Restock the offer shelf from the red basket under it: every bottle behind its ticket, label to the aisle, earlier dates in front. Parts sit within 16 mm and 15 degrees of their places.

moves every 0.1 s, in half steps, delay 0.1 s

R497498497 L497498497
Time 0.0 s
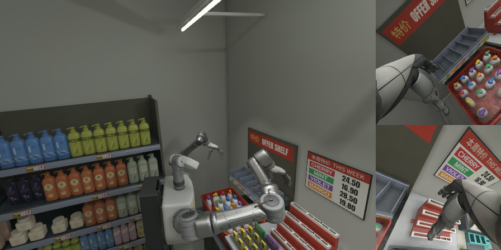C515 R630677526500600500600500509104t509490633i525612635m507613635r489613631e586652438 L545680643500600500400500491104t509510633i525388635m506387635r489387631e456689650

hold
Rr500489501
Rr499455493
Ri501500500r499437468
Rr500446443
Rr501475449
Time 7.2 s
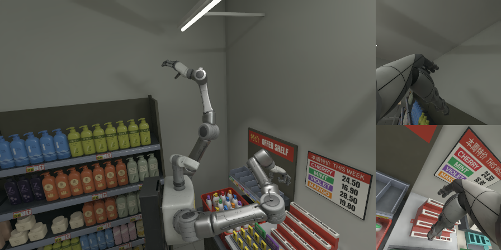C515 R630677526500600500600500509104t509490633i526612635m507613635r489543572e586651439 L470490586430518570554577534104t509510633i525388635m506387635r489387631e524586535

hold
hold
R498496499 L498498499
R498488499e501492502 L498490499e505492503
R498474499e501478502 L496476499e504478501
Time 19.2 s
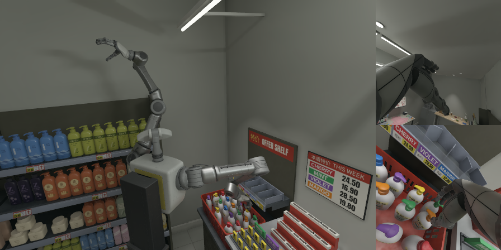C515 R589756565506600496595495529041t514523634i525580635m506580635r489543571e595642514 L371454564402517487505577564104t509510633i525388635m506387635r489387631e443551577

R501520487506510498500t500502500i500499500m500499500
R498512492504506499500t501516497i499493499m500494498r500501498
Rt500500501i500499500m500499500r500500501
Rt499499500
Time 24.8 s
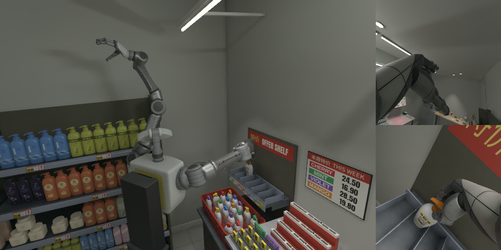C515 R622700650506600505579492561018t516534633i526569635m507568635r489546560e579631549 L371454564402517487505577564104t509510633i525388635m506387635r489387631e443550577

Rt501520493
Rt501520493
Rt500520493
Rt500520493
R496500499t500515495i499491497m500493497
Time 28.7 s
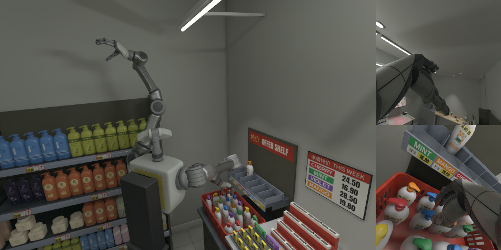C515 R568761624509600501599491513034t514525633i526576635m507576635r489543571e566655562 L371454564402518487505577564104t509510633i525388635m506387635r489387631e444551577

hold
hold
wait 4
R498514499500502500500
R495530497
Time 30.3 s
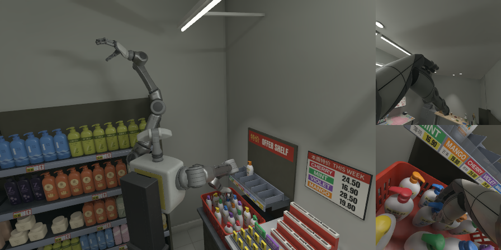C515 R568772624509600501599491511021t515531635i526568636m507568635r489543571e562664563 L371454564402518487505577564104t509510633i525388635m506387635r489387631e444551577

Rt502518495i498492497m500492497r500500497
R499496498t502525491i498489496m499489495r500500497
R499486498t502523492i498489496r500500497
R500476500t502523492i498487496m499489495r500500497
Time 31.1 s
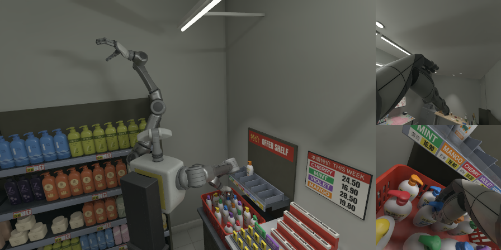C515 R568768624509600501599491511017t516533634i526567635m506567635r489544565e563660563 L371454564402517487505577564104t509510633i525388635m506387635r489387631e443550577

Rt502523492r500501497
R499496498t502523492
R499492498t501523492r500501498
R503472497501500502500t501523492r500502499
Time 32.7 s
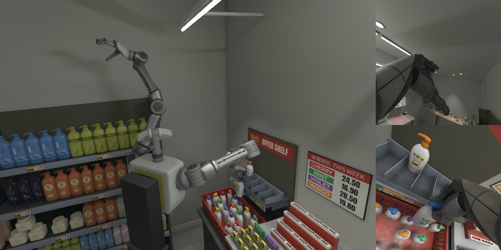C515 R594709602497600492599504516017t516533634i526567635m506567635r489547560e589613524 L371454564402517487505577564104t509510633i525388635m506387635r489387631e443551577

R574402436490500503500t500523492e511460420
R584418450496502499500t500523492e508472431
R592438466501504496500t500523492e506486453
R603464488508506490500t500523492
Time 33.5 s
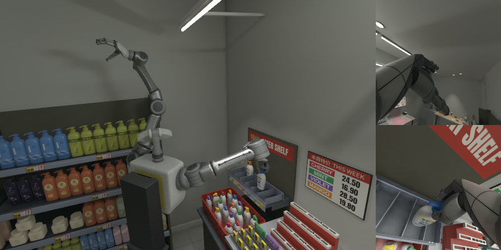C515 R633691591504600496599497511017t516533634i526567635m506567635r489547560e592611509 L371454564402517487505577564104t509510633i525388635m506387635r489387631e443551577

R542536509509504489500t500523492
R520536505t500523492
R505530503t500523492
R499518502t500523492
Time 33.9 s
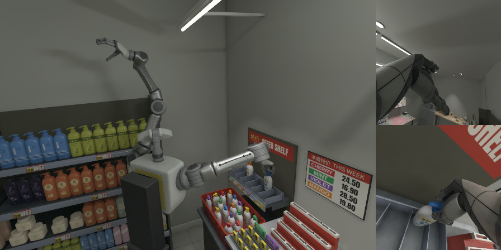C515 R642699593509600500599491509017t516533634i526567635m506567635r489547560e593616512 L371454564402517487505577564104t509510633i525388635m506387635r489387631e443551577

R496510501t500523492
R496504499t499523492
Rt499523492
Rt499523492
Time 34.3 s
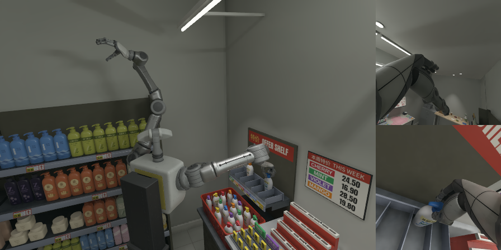C515 R642701593509600501599491509017t516533634i526567635m506567635r489547560e593617512 L371454564402517487505577564104t509510633i525388635m506387635r489387631e443551577

Rt499523492
Rt499517495i498491497m500492497
Rt500506499i499497499m500497499
Rt500499500i500501500m500501500
hold
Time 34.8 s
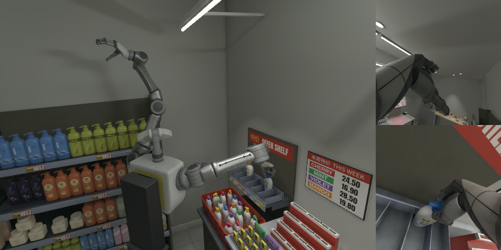C515 R642701593509600501599491509020t515532634i526568636m506567635r489547560e593617512 L371454564402517487505577564104t509510633i525388635m506387635r489387631e443551577

Ri500501500m500501500
Rt500499500i500501500m500501500
R496496499t500497500i500503500m500503500
R496494499t499493500i500508500m500507500r500499503
R498490499t499494500m500508500r500497507
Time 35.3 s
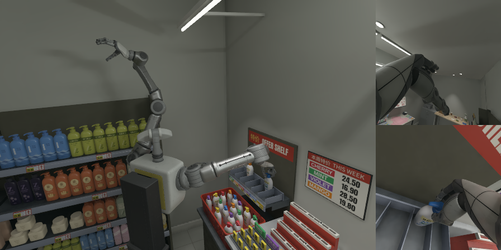C515 R642701593509600501599491509028t515528634i526572636m506572635r489547561e593617512 L371454564402517487505577564104t509510633i525388635m506387635r489387631e443551577

R502474499t500497500i500504500m500507500r500497507
R506456498m500503500r500498507
R505444496m500499500
R498442494r500500503
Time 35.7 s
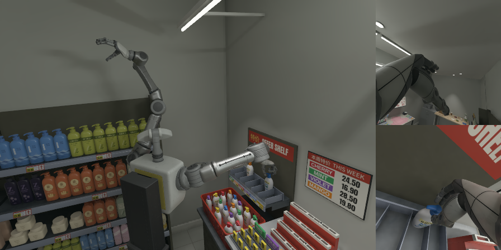C515 R643694593509600501599491509036t514525634i526576636m506578635r489543570e592614510 L371454564402517487505577564104t509510633i525388635m506387635r489387631e443551577

R476460494500502500500
R446488494500504500500e496484499
R415518494499504498500e494486510
R392540493499504498500
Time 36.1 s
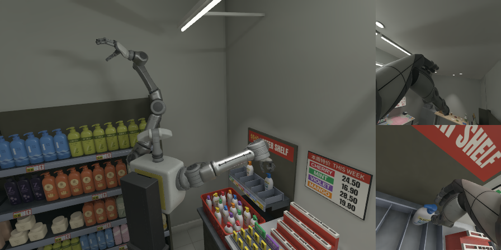C515 R634691592510600501599490507035t514525634i526576636m506576635r489544571e592610509 L371454564402517487505577564104t509510633i525388635m506387635r489387631e443551577

R380556494500506500500
R378568494501506502500
R380576494499506502500
R382578495498506501500
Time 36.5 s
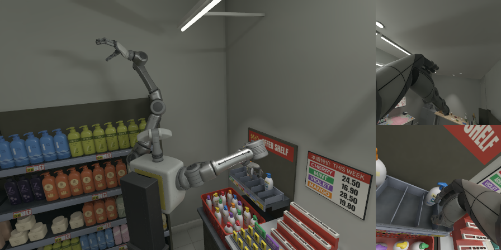C515 R610704591510599501599490503035t514525634i526576636m506576635r489544571e591613515 L371454564402517487505577564104t509510633i525388635m506387635r489387631e443551577

R384580495498506501500
R385580497499506502500
R385584497499506502500
R387584496499506502500e472560587
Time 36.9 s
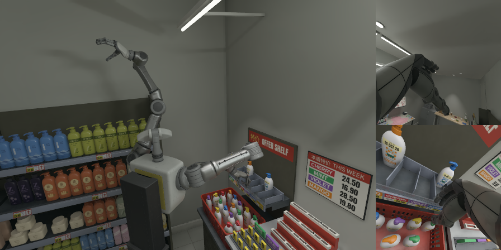C515 R586722590510600500600490498035t514525634i526576636m506576635r489544571e588622530 L371454564402517487505577564104t509510633i525388635m506387635r489387631e443551577

R389584497500506500500
R389584497500506500500
R391588497499506502500
R396586498499506502500
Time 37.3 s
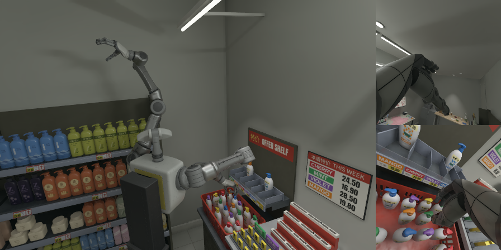C515 R564740590509600500599491494035t514525634i526576636m506576635r489544571e581637547 L371454564402518487505577564104t509510633i525388635m506387635r489387631e443551577

R408582498500506500500
R420574497500504500500
R441558498500504500500
R460544499
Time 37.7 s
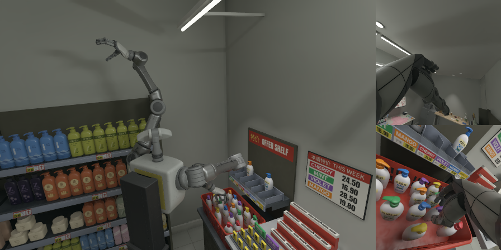C515 R547756590509600499599491490035t514525634i526576636m506576635r489544571e571653558 L371454564402518487505577564104t509510633i525388635m506387635r489387631e443551577

R477528500
R487518499
hold
R498500499
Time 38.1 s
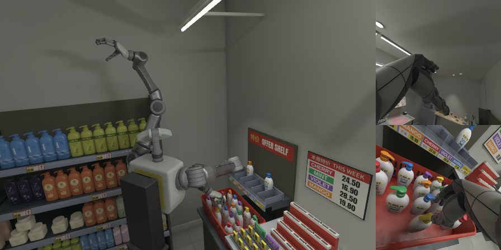C515 R544760590509600499599491490035t514525634i526576636m506576635r489544571e568658560 L371454564402518487505577564104t509510633i525388635m506387635r489387631e443551577

hold
hold
R491514498
R483532498500502500500
R483542498
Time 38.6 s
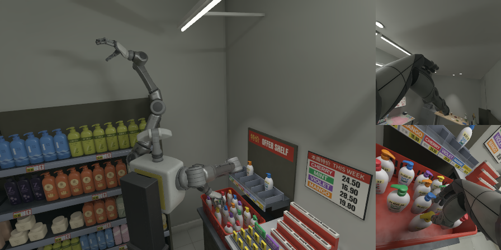C515 R542763590509600499599491489035t514525634i526576636m506576635r489544571e566661560 L371454564402517487505577564104t509510633i525388635m506387635r489387631e443551577

R487542499t500502500i500497500m500498500
R494536500t501505500i500494500m500495500
R498526499t501508500i500491500m500492500
R499516498t502510500i500494500m500490500
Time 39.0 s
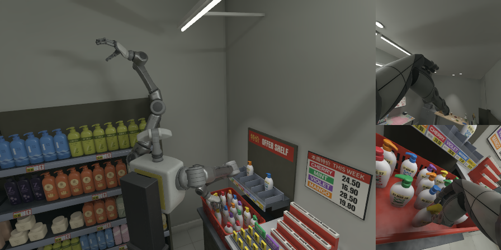C515 R541771590509600499599491489025t515530634i526570636m506572635r489544571e563667561 L371454564402518487505577564104t509510633i525388635m506387635r489387631e443551577

R499510498t501504500i500494500m500495500
R499506498t500500499i500498500m500499500
Rt501509497i499494498m500496498r500500499
Rt502518494i498490496m500492496r500500497
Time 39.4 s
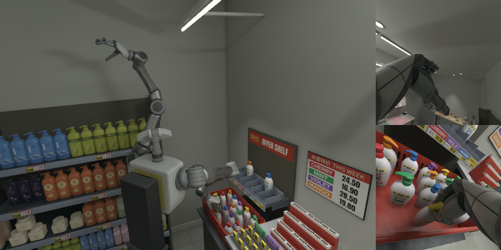C515 R541773590509600499599491489020t515532634i526567636m506568636r489544571e563668561 L371454564402518487505577564104t509510633i525388635m506387635r489387631e443551577

R499496498t502524492i498488495m500489495
R499486498t501516495i498491497m500493497r500500497
R499476498t501516495r500500497
R499472498t501518494i498491497m500492496r500500497
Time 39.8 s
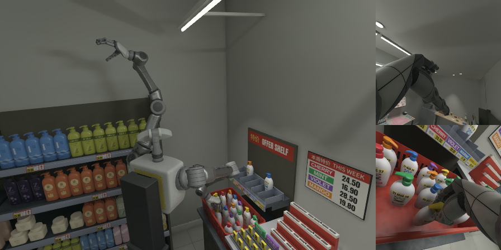C515 R541771590509600499599491489018t516533634i526566635m507567635r489544567e564666561 L371454564402517487505577564104t509510633i525388635m506387635r489387631e443551577

R499478498t502520493i498489496m500491496r500501497
R499486498t502523492i498488496m499490495r500501497
Rt502522493r500501497
Rt502522493r500501497
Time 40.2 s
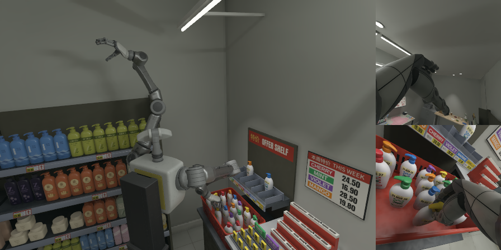C515 R541768590509600499599491489017t516533634i526566635m506567635r489545563e564664561 L371454564402517487505577564104t509510633i525388635m506387635r489387631e443551577

Rt502522492m500490496
Rt502522492r500501498
Rt502522492r500501499
Rt502522493
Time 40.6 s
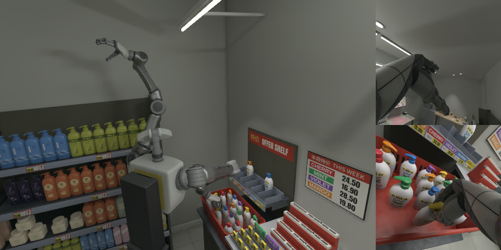C515 R541768590509600499599491489017t516533634i526567635m506567635r489546560e564664561 L371454564402517487505577564104t509510633i525388635m506387635r489387631e443551577

Rt502522493
Rt502522493
Rt502522493
Rt502522492
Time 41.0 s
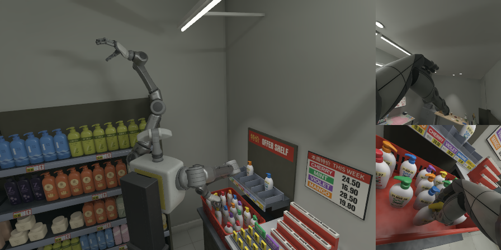C515 R541768590509600499599491489017t516533634i526566635m506567635r489546560e564664561 L371454564402517487505577564104t509510633i525388635m506387635r489387631e443551577

Rt502522492
R501486496501500502500t501522492
R508464492499500502500t501522493
R520436482497502505500t501522493
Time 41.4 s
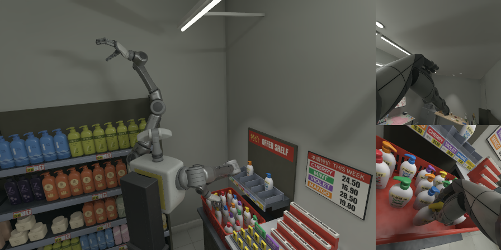C515 R542766589508600498599492489017t516534634i526567635m506567635r489546560e566662560 L371454564402517487505577564104t509510633i525388635m506387635r489387631e443551577

R534410472494502508500t501522493
R548390464492502510500t501522492
R559382459491504511500t501522492
R567382459491504511500t501522492
